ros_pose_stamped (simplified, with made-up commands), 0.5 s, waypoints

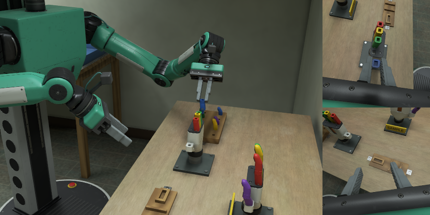R 663 -282 1006, 50 49 -71, 70 -71 0, 58. L 713 97 993, 16 -64 -75, -97 -25 0, 17. Base. Camera 1161 -931 1431, -47 79 -39, 86 51 1
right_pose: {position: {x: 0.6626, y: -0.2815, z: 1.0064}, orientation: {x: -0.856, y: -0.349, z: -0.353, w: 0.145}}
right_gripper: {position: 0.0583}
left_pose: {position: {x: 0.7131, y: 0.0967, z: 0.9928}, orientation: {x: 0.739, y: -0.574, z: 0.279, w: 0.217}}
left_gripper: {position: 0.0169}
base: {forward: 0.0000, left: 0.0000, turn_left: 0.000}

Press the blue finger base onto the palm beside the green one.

right_pose: {position: {x: 0.6624, y: -0.2806, z: 1.0068}, orientation: {x: -0.856, y: -0.349, z: -0.353, w: 0.145}}
left_pose: {position: {x: 0.7189, y: 0.0777, z: 0.9908}, orientation: {x: 0.736, y: -0.575, z: 0.288, w: 0.212}}
left_gripper: {position: 0.0000}
base: {forward: 0.0000, left: -0.0002, turn_left: 0.000}
